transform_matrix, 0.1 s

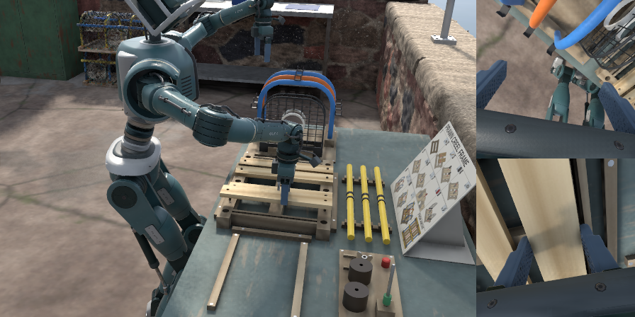R 441 -293 87, 0 0 -100, -21 -98 0, 55. L 401 363 359, 0 -1 -100, 26 -97 1, 110. Base. Camera 260 -1588 826, 2 90 -43, 100 -2 2
right matrix: 0.979 -0.205 0.000 0.441 -0.205 -0.979 0.000 -0.293 0.000 0.000 -1.000 0.087; gripper: 0.055
left matrix: 0.965 0.261 -0.002 0.401 0.261 -0.965 -0.006 0.363 -0.003 0.006 -1.000 0.359; gripper: 0.110
base: 0.000 0.000 0.000

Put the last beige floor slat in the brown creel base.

right matrix: 0.979 -0.204 0.001 0.445 -0.204 -0.979 0.003 -0.272 0.000 -0.003 -1.000 0.084; gripper: 0.045
left matrix: 0.965 0.261 -0.002 0.400 0.261 -0.965 -0.007 0.363 -0.003 0.006 -1.000 0.359
